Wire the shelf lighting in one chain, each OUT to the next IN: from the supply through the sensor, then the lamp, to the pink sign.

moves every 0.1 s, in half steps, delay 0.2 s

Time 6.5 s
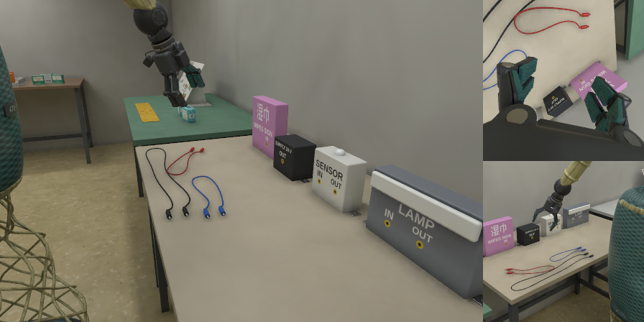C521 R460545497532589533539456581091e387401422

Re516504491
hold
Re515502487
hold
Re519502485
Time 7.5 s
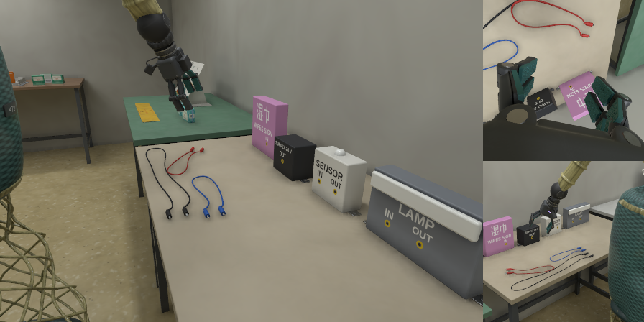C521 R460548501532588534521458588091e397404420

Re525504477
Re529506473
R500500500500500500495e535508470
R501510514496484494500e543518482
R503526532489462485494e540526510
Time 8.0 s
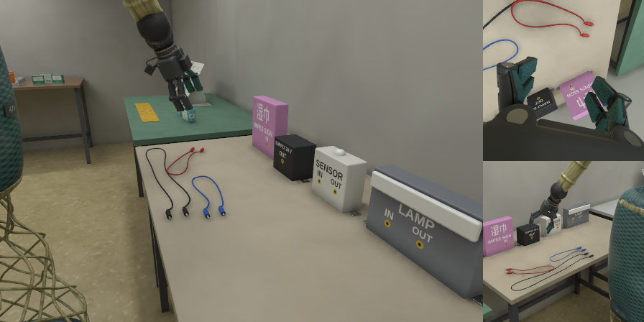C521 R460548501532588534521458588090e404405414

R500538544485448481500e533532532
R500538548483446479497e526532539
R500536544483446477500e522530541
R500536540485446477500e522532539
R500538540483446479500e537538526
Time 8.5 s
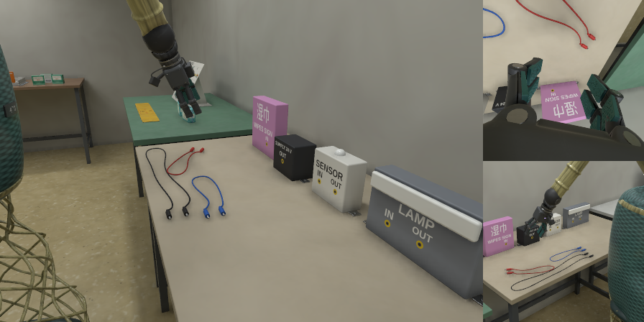C521 R460556511531588536480469593077e414412417

R500538540481446481500e556548511
R502538538479446485500e574560495
R502536536477446487500e583570488
R500536534476446491500e585578488
R500538534474446493500e578584492
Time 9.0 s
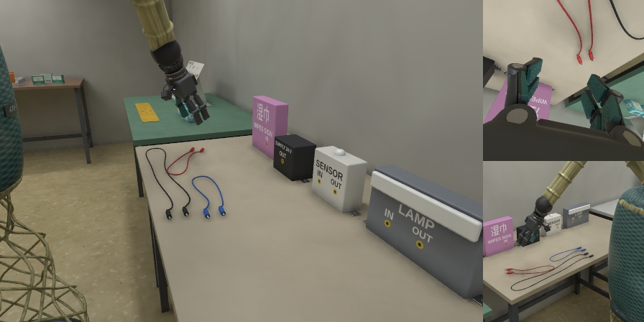C521 R460566521527590535432492573077e428425422

R500542534472446497500e574594499
R500546536470448503500e570604511
R502556542469454511500
R500568548467464518500
R498570546473478519500
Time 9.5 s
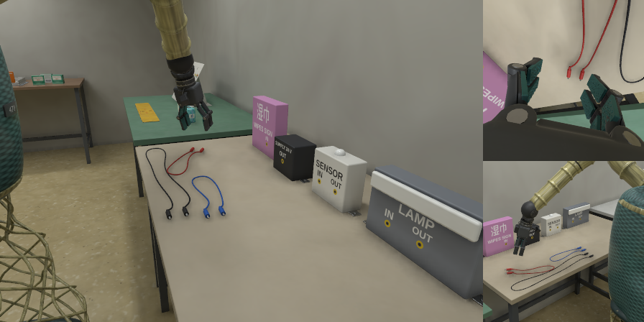C521 R461577531514597520405507532077e449449421

R496564540483490513500e509586554
R499542522492498506500e502552534
R500516508498500500500e499516512
Re500500502
hold
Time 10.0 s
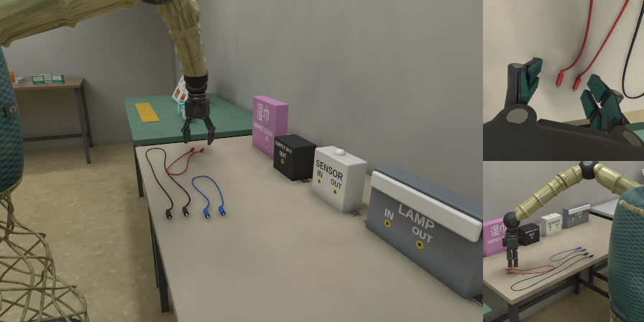C521 R461592541500600504402499518077e455475434

R500500500500500500460
R500510498500512500460
R498524498500526500460
R496534498500534500466
R498536500500536500500
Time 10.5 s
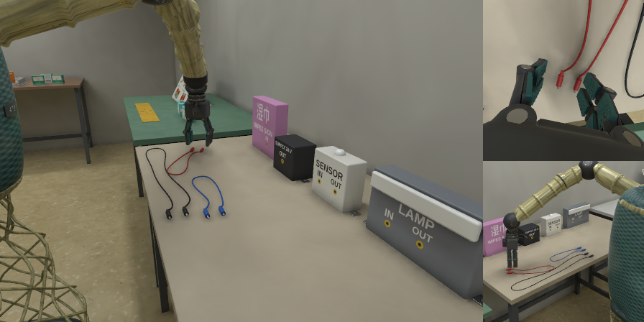C521 R460594541501600504403500523052e455475435

R500530498500526500500
R498524500e500510506
R502514498500492498500e508516496
R504506498500472500500e513518489
R506506498500462500500
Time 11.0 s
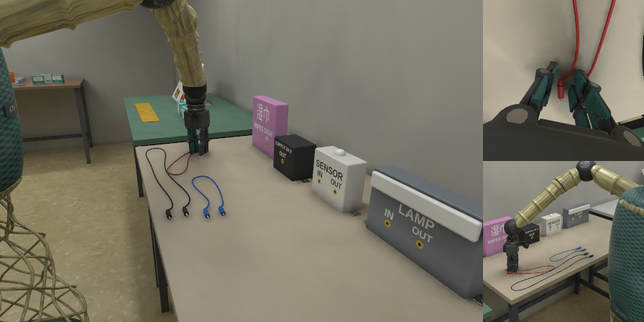C521 R460602540502600504410500543030e453476440

R506506498502460500500
R504506500502472500500
R502510500502486500490
R502510500500496498490
R502510500500498500473
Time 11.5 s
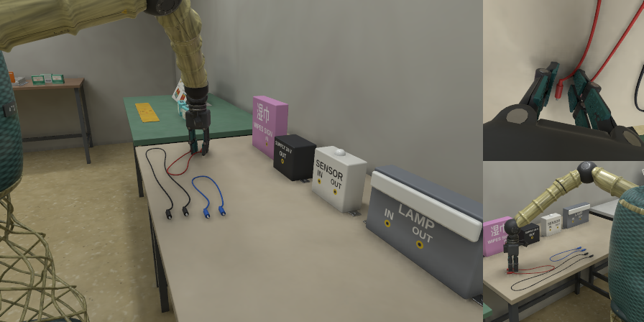C521 R461602540500600504401500517030e456480437

R498510502
R500510500502500500500
hold
hold
hold
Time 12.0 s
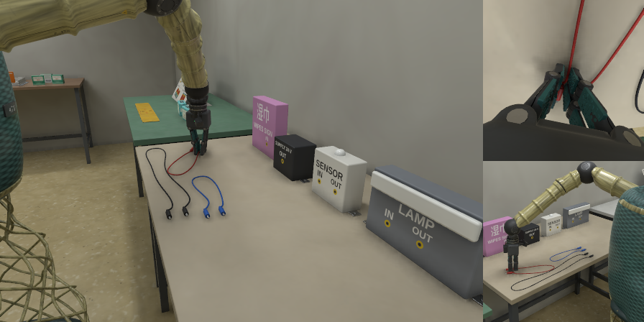C521 R461602540501600504401500516011e456480437

R504484490506500496500e507484478
R511462478512500491500
R518448465523506483500
R516454457531512477500
R514464459533518478500
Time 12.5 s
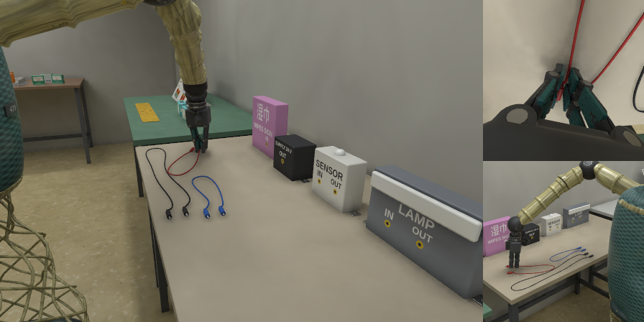C521 R463597537506599510401504516011e456475433

R514476465527520483500e450408496
R514482467525522487500e445422509
R518484455522526493500e475448483
R521482441520532497500e525488431
R529484427520538501500e551512400
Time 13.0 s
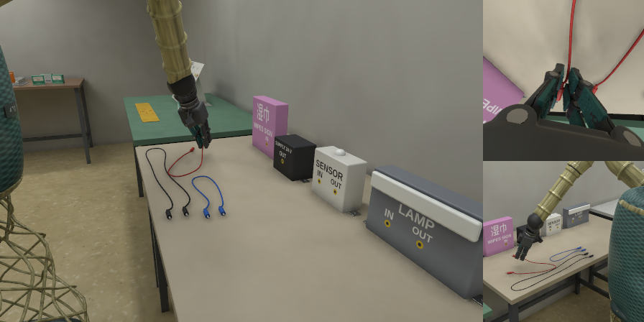C521 R467589526526591533408513536011e446449428

R540488412518546507500e545512394
R542492404513550513500e539510394
R545498400511552515500e533514397
R553506398509554514500e526516407
R557516401505552512500e519514429
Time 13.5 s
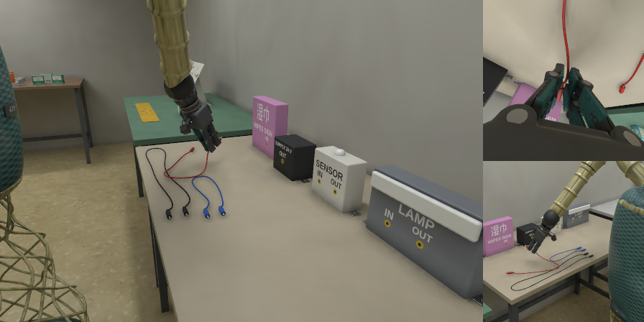C521 R476586504535587534429501571011e455449404

R560522409498546510500e512510455
R562528423488532503500e507508480
R561530441486516501500e504510498
R556528463490506500500e506514502
R541522480494502500500
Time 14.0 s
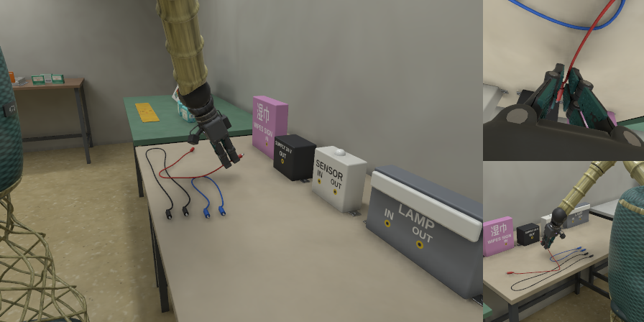C521 R492591480539590519462497592011e460453386

R518512493
R504502500
hold
hold
R514496505496500510500
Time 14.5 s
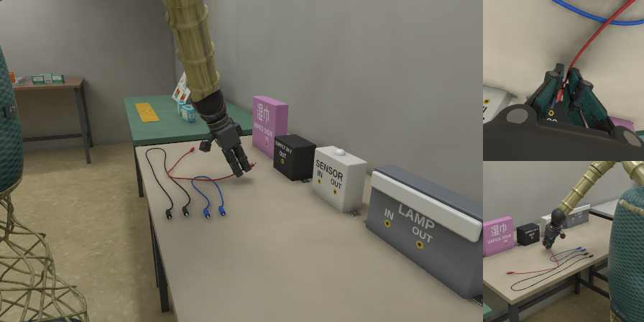C521 R499595476539591515463500593011e461455387

R530492509491500522500
R541490512489500528500
R541492512489500530500
R542492510491500530500
R538492510491500528500
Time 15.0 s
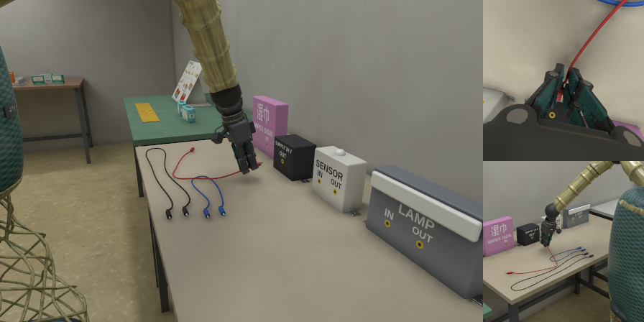C521 R506593478525597509463501593011e462459387

R530496509491500522500e522554503
R522498509493500516500
R512500505498498508500
R504498502500498502500
R498498500500500500500
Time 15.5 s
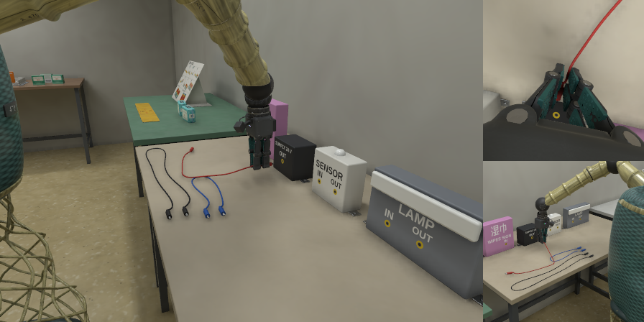C521 R514592480504600501463500593011e469473385

hold
hold
hold
hold
hold
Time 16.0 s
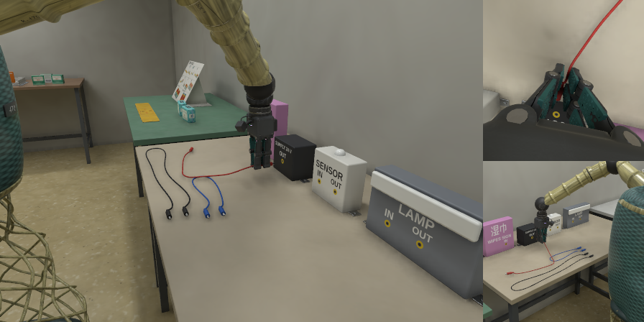C521 R514592480503600501463500593011e469474385

R515500515
R531500527500498500500
R531502525
R523500515
R518498507
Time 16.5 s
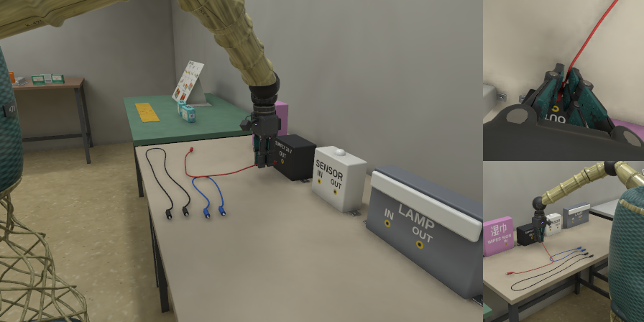C521 R518592484503600501462500593011e469476389

R514498505
R516500507
R518500507e504514506
R522500507e504516506
R524500507
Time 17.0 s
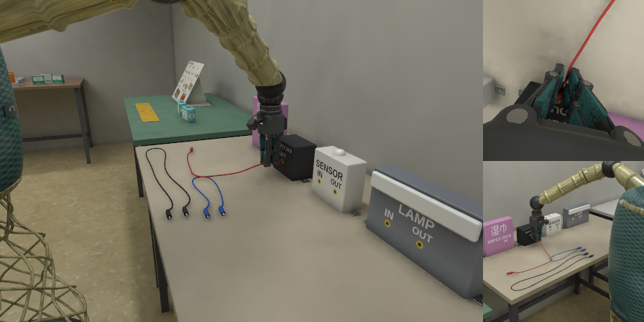C521 R522592486503600501462500593011e470479392

R520500505
R516500505
R510500502
R504502500
hold
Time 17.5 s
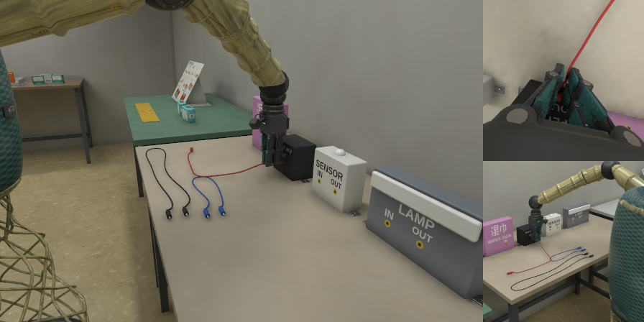C521 R523592486501600501462500593011e470481393

R504500500
hold
hold
R500500500
R498500498
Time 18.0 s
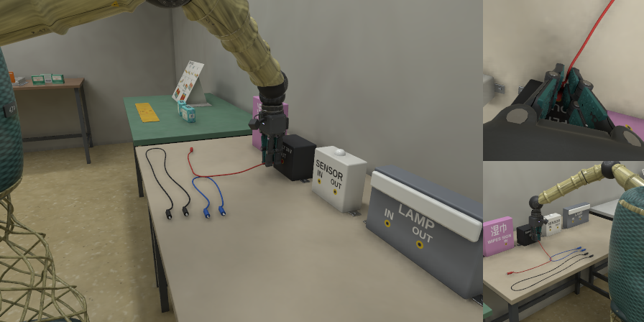C521 R523592486503600501462500593011e470480392

hold
hold
R500498500
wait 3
R500500500500500500517
hold
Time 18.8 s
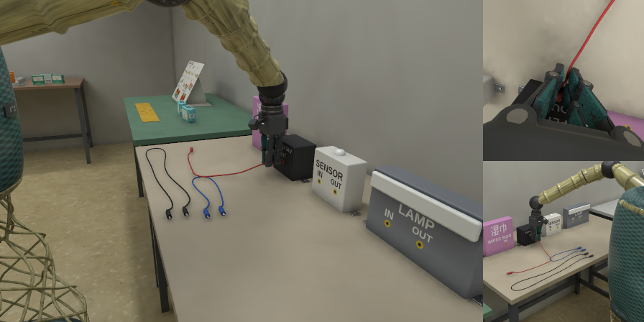C521 R523592486503600502462500592011e470479392

hold
hold
R490490500500500498500
R472472499502500494500
R454454502509496486500
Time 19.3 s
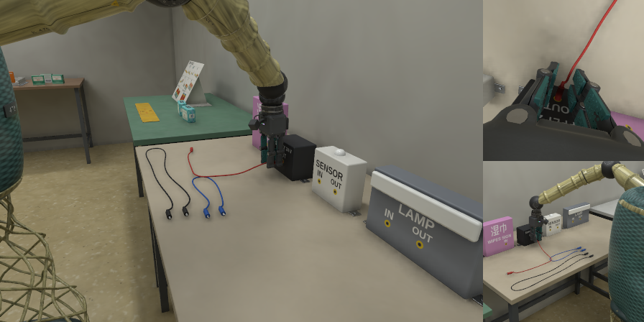C521 R523592486503600502462500592028e470480392

R441450513515488473500e471414471
R437454527522480463500e463406482
R436462537522470459500e456406506
R434468545518462461510e451412528
R425472557510456466500e454430544
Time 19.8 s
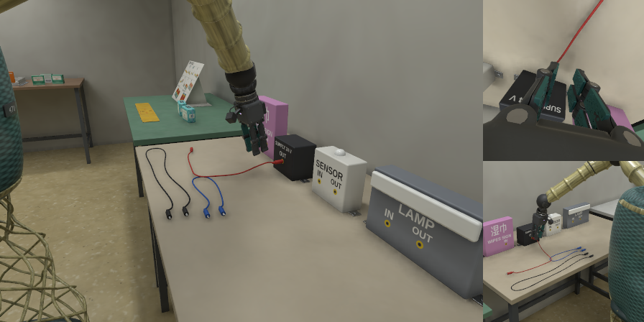C521 R509581490525596516452498588028e464461387

R417476566501452472522
R408482578495450480500
R406488584489448485521
R404498590485446487500e472488575
R408504588482446489509e477496575
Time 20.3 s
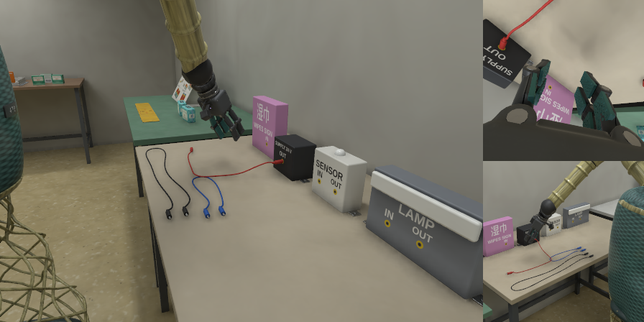C521 R488575507537586534420511559057e452444399

R414512584480448495500e483510571
R426518575476454503500e510542551
R439522561471460513500e539576528
R450526550467466519500e547590524
R450534546465474524500e538600544
